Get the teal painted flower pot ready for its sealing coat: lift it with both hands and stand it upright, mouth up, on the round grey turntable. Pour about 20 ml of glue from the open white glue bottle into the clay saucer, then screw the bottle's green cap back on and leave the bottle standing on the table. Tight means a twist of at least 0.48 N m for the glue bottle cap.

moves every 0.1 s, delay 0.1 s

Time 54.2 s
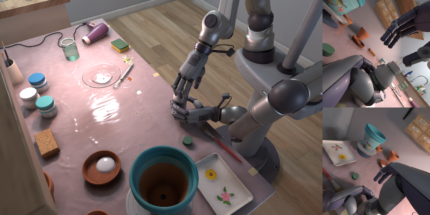C547 R527651410496600501436498423062t517513637i526590638m506592638r484592634 L517675424433505574574499567042t518480637i525421638m505421637r486419634

R496519455495499499500t500494500i500504500m500501500
R497522458496500499500
R499529465498500499500m500501500
R499535473501501499500
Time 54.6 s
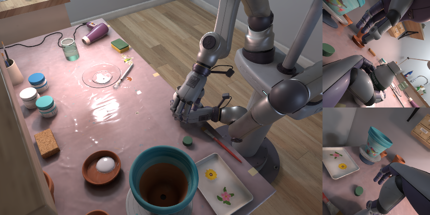C547 R526660390498600495438495422060t517514637i526590638m506591638r485592634 L517675424433505574574499567042t518480637i525421638m506421637r486419634

R499535482502501499500
R500532489503501499500
R499524495
R500515497501500500500
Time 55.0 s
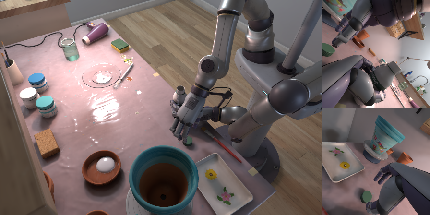C547 R526675382500600499437499422063t517512637i526591638m505591638r485592634 L517675424433505574574499567042t518480637i525421638m506421637r486419633

R499507500501500500500
R501503500
hold
R500500500
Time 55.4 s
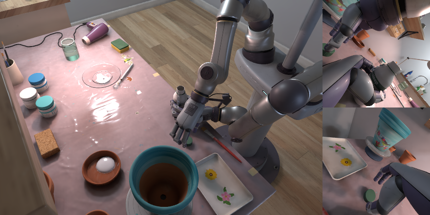C547 R526679381500600500437500423063t517512637i526591638m506591638r485592634 L517675424433505574574499567042t518480637i525421638m506421637r486419633

hold
hold
hold
hold
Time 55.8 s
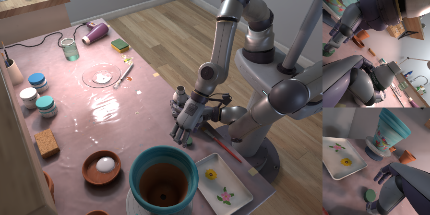C547 R526679381500600500437500423063t517512637i526591638m505591638r485592634 L517675424433505574574499567042t518480637i525421638m506421637r486419633

hold
hold
R500503500
R500505500
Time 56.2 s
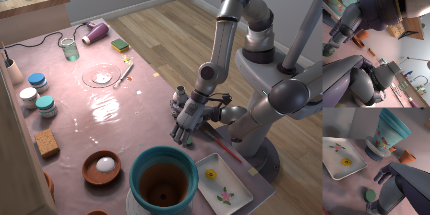C547 R526679381500600500437500423063t517512637i526591638m505591638r485592634 L517675424433505574574499567042t518480637i525421638m506421637r486419633

R500506500
R500506500
R500506500
R500505500
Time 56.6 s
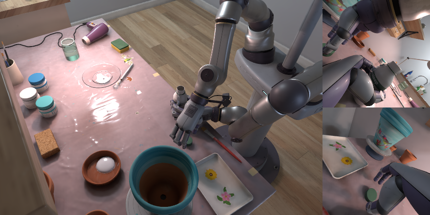C547 R526682381500600500437500423063t517512637i526591638m506591638r485592634 L517675424433505574574499567042t518480637i525421638m505421637r486419633

R500505500
R500506500
R500507500
R500506500
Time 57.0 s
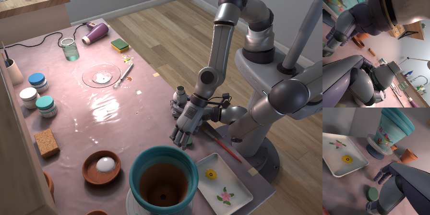C547 R526684381500600500437500422063t517512637i526591638m505591638r485592634 L517675424433505574574499567042t518480637i525421638m505421637r486419633

R500505500
R500505500
R500506500
R500506500
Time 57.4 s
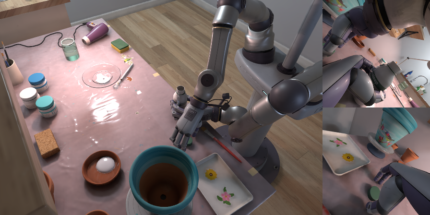C547 R526686382500600500437500423063t517512637i526591638m506591638r485592634 L517675424433505574574499567042t518480637i525421638m505421637r486419633

R500506500
R500500500 L500500500
hold
hold
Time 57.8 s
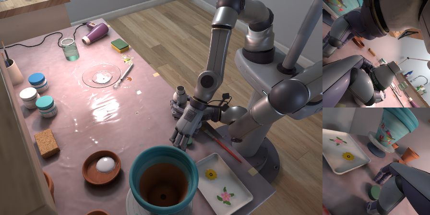C547 R526688382500600500437500423063t517512637i526591638m505591638r485592634 L517675424433505574574499567042t518480637i525421638m506421637r486419633

hold
hold
Rt499501500
hold
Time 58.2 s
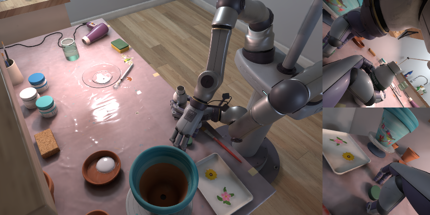C547 R526688382500600500437500423063t517511637i526591638m505591638r485592634 L517675424433505574574499567042t518480637i525421638m505421637r486419633

hold
R500499500t500503500i500498500m500498500r500498500
Rt500506500i500495500m500495500r500495500
hold
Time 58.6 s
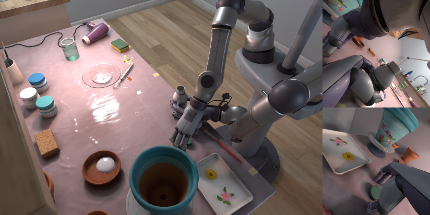C547 R526687382500600500437500423062t516512637i526591638m505591638r485591634 L517675424433505574574499567042t518480637i525421638m506421637r486419633

Rt500505500i500495500m500495500r500495500
Rt500504500i500495500m500495500r500495500
Ri500495500m500495500r500495500
Rt500503500i500495500m500495500r500495500
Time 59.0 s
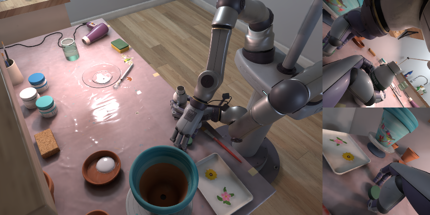C547 R526687382500600500437500423050t517518637i526585638m505585638r485585634 L517675424433505574574499567042t518480637i525421638m505421637r486419633

Rt500503500i500495500m500495500r500495500
Rt500504500i500495500m500495500r500495500
Ri500495500m500495500r500495500
Rt500504500i500495500m500495500r500495500
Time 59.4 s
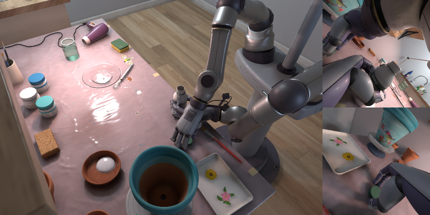C547 R526687382500600500437500423040t517522637i525578638m506579638r486579634 L517675424433505574574499567042t518480637i525421638m506421637r486419633

Rt500504500i500495500m500495500r500495500
Rt500504500i500495500m500495500r500495500
Rt500499500i500495500m500500499r500495500
Rt500501500i500499500m500499500r500495500
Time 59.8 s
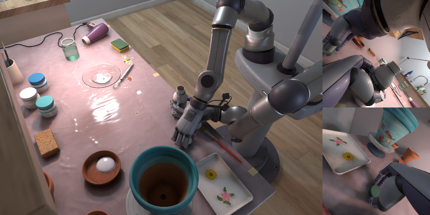C547 R526687382500600500437500423032t517525637i524573638m506574638r486573634 L517675424433505574574499567042t518480637i525421638m505421637r486419633

Rt501513497i500495498m500496498
Rt502526493i499489496m500492497
Rt502526493i499488496m500492497
Rt501523494i499487496m500491497r500499500
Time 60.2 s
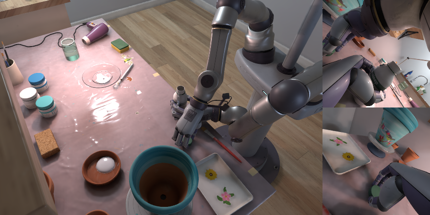C547 R526687382500600500437500423030t517527636i524571638m506574638r487568634 L517675424433505574574499567042t518480637i525421638m505421637r486419633

Rm500490497
hold
Rt502522494
hold
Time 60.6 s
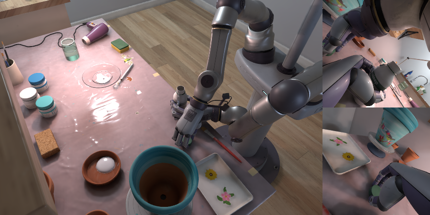C547 R526687382500600500437500423029t517527636i524571637m506574638r487567634 L517675424433505574574499567042t518480637i525421638m506421637r486419633

R500499500
R500496500
R500492500
R500485502
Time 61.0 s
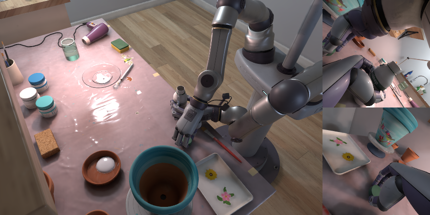C547 R526687382500600500437500423029t517527636i524571637m505574638r487567634 L517675424433505574574499567042t518480637i525421638m505421637r486419633

R499477505
R498469510
R497462515
R497459519
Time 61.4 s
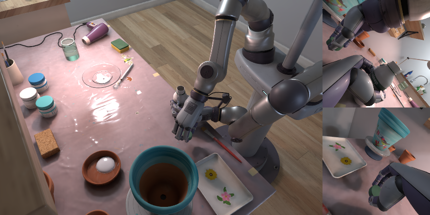C547 R526677384500600500437500423029t517527636i524571637m505574638r487567634 L517675424433505574574499567042t518480637i525421638m506421637r486419633

R497458522t502525493i499486496m500489496
R496459526t502524493i499487496
R496459528t503527491i499485495m500488495
R496464529t503530490i499483494m500487495
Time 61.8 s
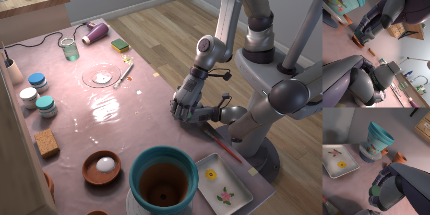C547 R524659393500600500437499423028t517528636i524571638m505574638r487567634 L517675424433505574574499567042t518480637i525421638m506421637r486419633

R496469531t503531489i499482494
R495478533
R494485534t502525492i499485495m500488495
R494496531t502521494i499488496m500489496
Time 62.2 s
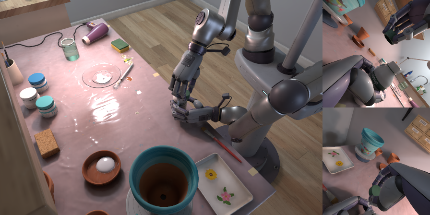C547 R522645407500600500437500422028t517528636i524571638m505574638r487567634 L517675424433505574574499567042t518480637i525421638m506421637r486419633

R495504527
R497508520
R499508514
R500508507
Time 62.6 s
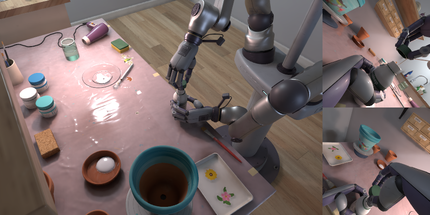C547 R520645418500600500437500422028t517528636i524571638m506574638r487567634 L517675424433505574574499567042t518480637i525421638m506421637r486419633

R500506503
R500503501
hold
hold
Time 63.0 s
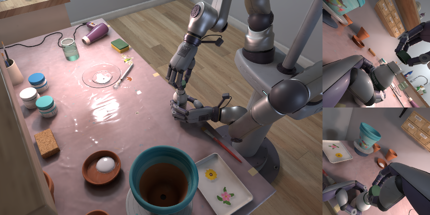C547 R520648421500600500437500422028t517528636i524571638m505574638r487567634 L517675424433505574574499567042t518480637i525421638m505421637r486419633

hold
hold
hold
hold
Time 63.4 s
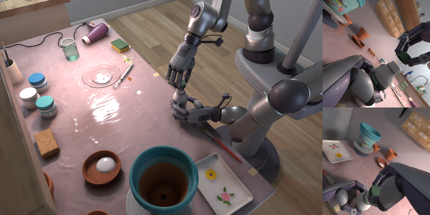C547 R520648421500600500437500422028t517528636i524571638m505574638r487567634 L517675424433505574574499567042t518480637i525421638m505421637r486419633

hold
hold
hold
hold
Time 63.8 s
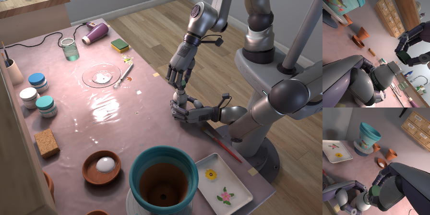C547 R520648421500600500437500422028t517528636i524571638m505574638r487567634 L517675424433505574574499567042t518480637i525421638m506421637r486419633

hold
hold
hold
Rt501521494m500489495
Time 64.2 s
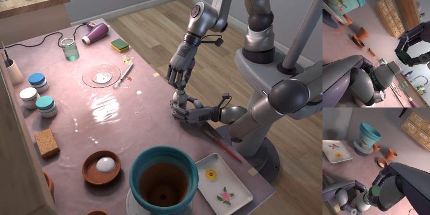C547 R520648421500600500437500422028t517528636i524571638m505574638r487567634 L517675424433505574574499567042t518480637i525421638m505421637r486419633

hold
hold
hold
R500502501
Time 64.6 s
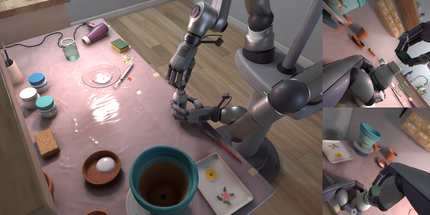C547 R520648421500600500437500422028t517528636i524571637m505574638r487567634 L517675424433505574574499567042t518480637i525421638m506421637r486419633

R500504502
R500504503
R501504503
R502504503
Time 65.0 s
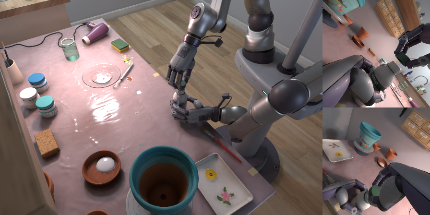C547 R520649421500600500437500423028t517528636i524571637m506574638r487567634 L517675424433505574574499567042t518480637i525421638m505421637r486419633

R501505502
R500505501
R500506500
R500506500
